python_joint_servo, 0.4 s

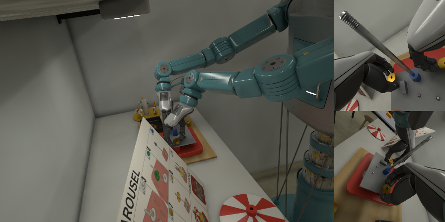R joints 65 15 -49 41 82 -71 -70, 597 -136 881, 0 0 -100, 19 98 0, 29, tips 15 24 124, 24 69 125, 7 69 125. L joints 72 -9 -87 50 31 -83 96, 585 -14 881, 0 0 -100, -86 -52 0, 28, tips 15 -26 125, 24 -69 126, 6 -69 126. Torso joints 347. Base. Camera 624 678 1338, -3 -90 -44, -99 9 -13
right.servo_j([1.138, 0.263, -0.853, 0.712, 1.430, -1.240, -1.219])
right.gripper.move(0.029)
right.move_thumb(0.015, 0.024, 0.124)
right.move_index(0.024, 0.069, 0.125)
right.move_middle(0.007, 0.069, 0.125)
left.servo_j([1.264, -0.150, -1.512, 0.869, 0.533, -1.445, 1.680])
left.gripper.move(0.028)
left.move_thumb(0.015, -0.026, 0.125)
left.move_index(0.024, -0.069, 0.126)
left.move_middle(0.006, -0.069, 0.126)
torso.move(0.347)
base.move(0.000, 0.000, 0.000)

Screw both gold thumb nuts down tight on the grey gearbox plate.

right.servo_j([1.110, 0.295, -0.854, 0.793, 1.401, -1.202, -1.108])
right.gripper.move(0.005)
right.move_thumb(0.016, 0.031, 0.124)
right.move_index(0.023, 0.065, 0.125)
right.move_middle(0.006, 0.062, 0.125)
left.servo_j([1.263, -0.112, -1.520, 0.929, 0.533, -1.415, 1.635])
left.gripper.move(0.005)
left.move_thumb(0.016, -0.039, 0.122)
left.move_index(0.023, -0.061, 0.124)
left.move_middle(0.006, -0.063, 0.124)
